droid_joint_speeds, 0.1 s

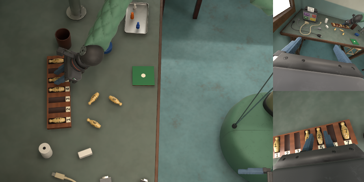R joints -29 110 -1 97 -130 42 91, 728 -834 38, 49 -49 -72, -70 -71 0, 34. L joints 37 22 -32 127 -131 68 6, 699 -48 207, 52 -78 -35, -83 -55 0, 110. Torso joints 566. Camera 1127 -170 1351, -37 -26 -89, -63 77 4

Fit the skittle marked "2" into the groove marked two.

[-0.02, -0.02, 0.01, 0.00, -0.04, 0.00, 0.02, 0.69, 0.01, -0.01, 0.00, -0.01, 0.01, 0.00, 0.00, 0.00, 0.000]
